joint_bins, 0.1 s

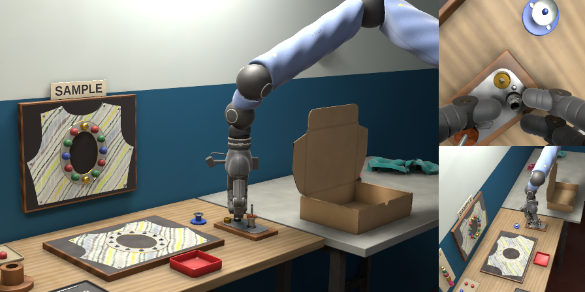R joints 120 11 -127 97 -56 26 -127, 781 14 34, 0 0 -100, 52 -86 0, 20, tips 0 -23 159, 15 20 161, -15 20 160. Torso joints 495. Camera 10 1419 526, 50 -84 -19, -86 -51 2

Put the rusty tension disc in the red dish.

131 128 129 128 126 131 125 53 128 128 128 128 128 128 128 128 128 128
